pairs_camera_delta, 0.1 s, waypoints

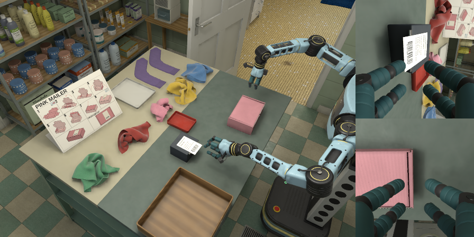R 461 -205 1655, -1 69 73, 49 -63 60, 25, tips 19 -20 131, 19 21 131, -19 21 131, -19 -21 131. L 159 143 1377, -72 0 70, -42 -80 -43, 23, tips 18 19 131, 19 -19 131, -19 -19 131, -19 19 131. Base. Camera 1233, 1 -69 -73

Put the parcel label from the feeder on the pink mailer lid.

R: position x=+0 y=+0 z=+0 rotation rx=+0.2 ry=+0.1 rz=+0.2 grip=-1 thumb thumb_x=+0 thumb_y=+0 thumb_z=+0 index index_x=+0 index_y=+0 index_z=+0 middle middle_x=+0 middle_y=+0 middle_z=+0 ring ring_x=+0 ring_y=+0 ring_z=+0 | L: position x=-5 y=+7 z=-3 rotation rx=-0.3 ry=+0.0 rz=+0.3 thumb thumb_x=+0 thumb_y=+0 thumb_z=+0 index index_x=+0 index_y=+0 index_z=+0 middle middle_x=+0 middle_y=+0 middle_z=+0 ring ring_x=+0 ring_y=+0 ring_z=+0 | base forward=+0 left=+0 turn_left=+0.0
